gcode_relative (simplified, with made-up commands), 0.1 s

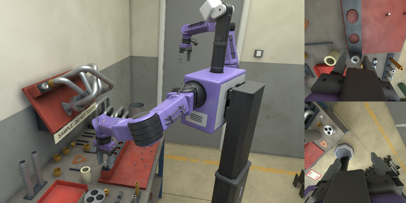R 468 -379 1267, 0 0 -100, 0 -100 0, 94. L 329 474 898, 0 -1 -100, -96 -27 0, 50. Base. Camera -348 932 1523, 61 -71 -36, -75 -66 2

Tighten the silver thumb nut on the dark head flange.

G4 P0
